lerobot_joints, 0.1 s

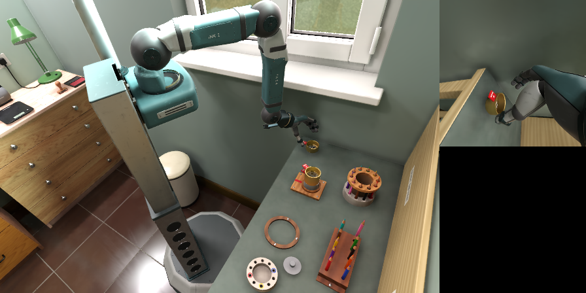R joints 13 81 101 -57 -41, 576 -129 67, 29 -47 -83, 94 32 14, 78, tips 15 1 125, 21 93 126, 4 93 125. Torso joints 980. Base. Camera -44 -743 850, 23 69 -69, 89 -44 -13
{"j1.pos": 12.9, "j2.pos": 81.5, "j3.pos": 101.2, "j4.pos": -57.0, "j5.pos": -40.9, "grip.pos": 81, "thumb_x.pos": 15.2, "thumb_y.pos": 0.6, "thumb_z.pos": 124.8, "index_x.pos": 21.3, "index_y.pos": 92.9, "index_z.pos": 125.6, "middle_x.pos": 3.8, "middle_y.pos": 93.3, "middle_z.pos": 125.5, "t1.pos": 980.1, "forward.pos": 0.0, "left.pos": 0.0, "turn_left.pos": 0.0}

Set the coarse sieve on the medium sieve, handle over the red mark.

{"j1.pos": 13.6, "j2.pos": 83.2, "j3.pos": 98.6, "j4.pos": -56.1, "j5.pos": -41.0, "grip.pos": 74, "thumb_x.pos": 15.2, "thumb_y.pos": 3.2, "thumb_z.pos": 124.7, "index_x.pos": 21.3, "index_y.pos": 89.6, "index_z.pos": 125.6, "middle_x.pos": 3.8, "middle_y.pos": 88.9, "middle_z.pos": 125.5, "t1.pos": 980.0, "forward.pos": 0.2, "left.pos": 0.0, "turn_left.pos": 0.0}
